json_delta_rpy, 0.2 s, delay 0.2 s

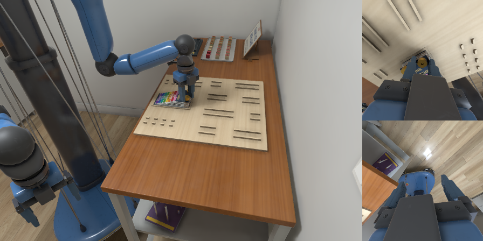R 474 -166 90, 0 0 -100, 0 -100 0, 94. L 308 429 63, 0 0 -100, -12 -99 0, 34. Base. Camera 940 -117 626, -60 48 -64, 66 75 -5

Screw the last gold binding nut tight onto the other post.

{"left": {"position": {"x": 0.2, "y": 0.1, "z": -0.3}, "rotation": {"roll": 0.0, "pitch": 0.0, "yaw": 23.5}}}
